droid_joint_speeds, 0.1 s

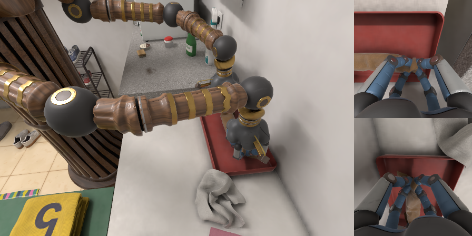R joints 11 83 -86 46 81 -79 -125, 932 -67 876, 14 7 -99, -93 34 -11, 8, tips 0 -15 175, 12 0 174, 0 13 175, -11 -5 174. L joints 30 82 -89 80 73 -87 30, 827 160 876, 14 7 -99, -93 35 -11, 10, tips 0 15 175, 13 2 175, 1 -14 175, -12 1 174. Torso joints 252. Base. Camera 834 -444 1419, -26 62 -74, 94 33 -5

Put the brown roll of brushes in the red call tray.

[-0.03, -0.02, 0.01, -0.05, -0.03, 0.07, -0.02, 1.00, 0.000, 0.000, 0.000, 0.000, 0.000, 0.000, 0.000, 0.000, 0.000, 0.000, 0.000, 0.000, -0.01, -0.01, -0.01, -0.03, -0.06, 0.03, 0.03, 1.00, 0.000, 0.000, 0.000, 0.000, 0.000, 0.000, 0.000, 0.000, 0.000, 0.000, 0.000, 0.000, -0.001, 0.000, 0.000, 0.00]
